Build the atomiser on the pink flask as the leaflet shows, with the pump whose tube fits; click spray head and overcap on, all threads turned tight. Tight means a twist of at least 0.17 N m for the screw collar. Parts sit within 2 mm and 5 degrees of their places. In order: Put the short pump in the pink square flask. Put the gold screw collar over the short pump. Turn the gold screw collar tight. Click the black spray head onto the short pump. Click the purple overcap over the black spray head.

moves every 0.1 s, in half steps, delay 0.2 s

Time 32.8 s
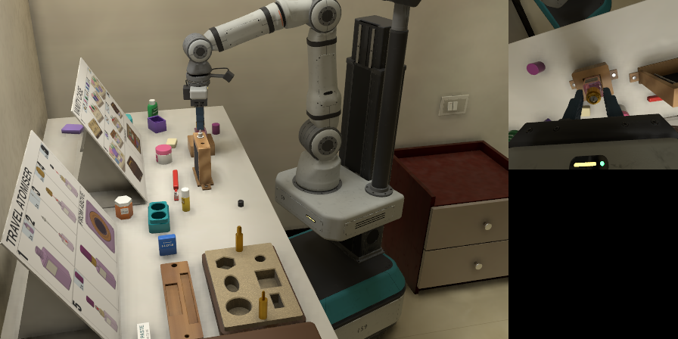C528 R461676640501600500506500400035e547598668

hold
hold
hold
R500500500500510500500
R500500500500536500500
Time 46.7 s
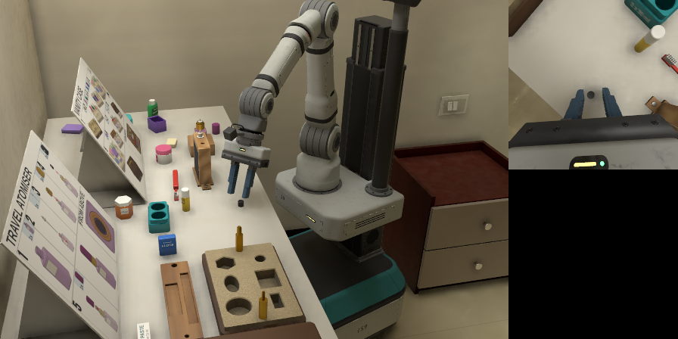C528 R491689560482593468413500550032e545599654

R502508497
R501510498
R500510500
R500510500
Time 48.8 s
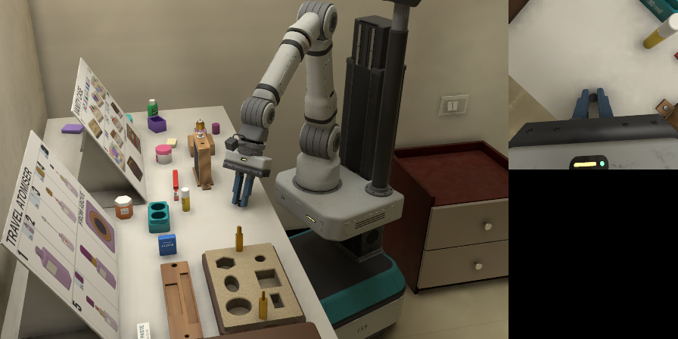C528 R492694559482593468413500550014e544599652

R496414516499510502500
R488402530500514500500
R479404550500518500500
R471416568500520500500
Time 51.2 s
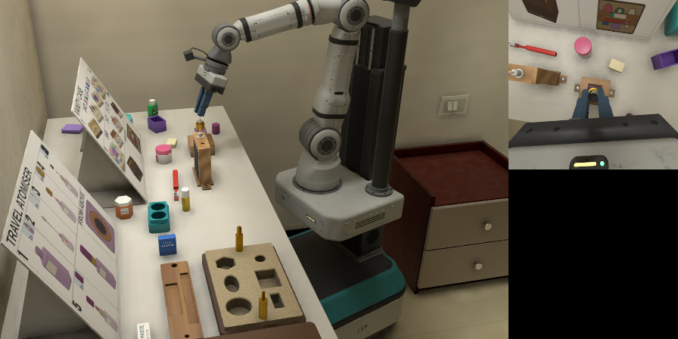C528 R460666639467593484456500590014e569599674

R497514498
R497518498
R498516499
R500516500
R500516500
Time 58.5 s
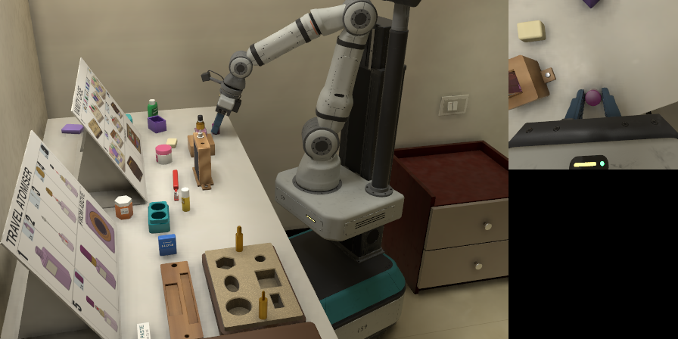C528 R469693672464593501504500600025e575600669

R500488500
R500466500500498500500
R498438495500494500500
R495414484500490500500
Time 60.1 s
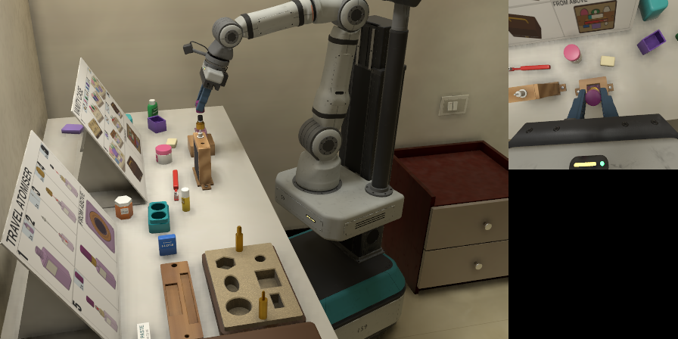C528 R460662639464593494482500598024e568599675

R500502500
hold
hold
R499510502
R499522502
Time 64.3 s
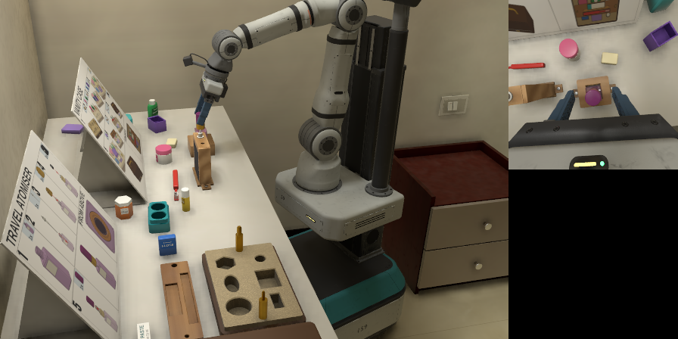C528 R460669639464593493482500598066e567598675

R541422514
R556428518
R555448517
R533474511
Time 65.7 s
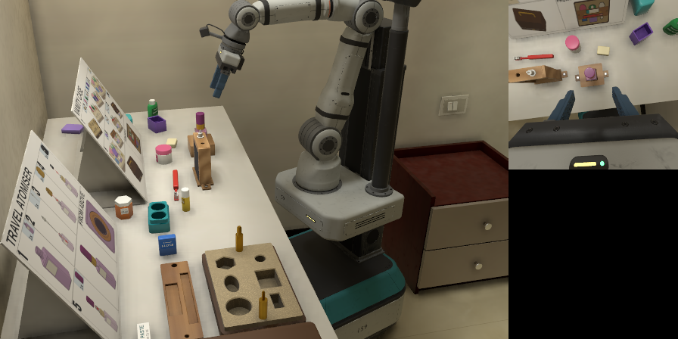C528 R472651643465593494482500598066e580601680

done
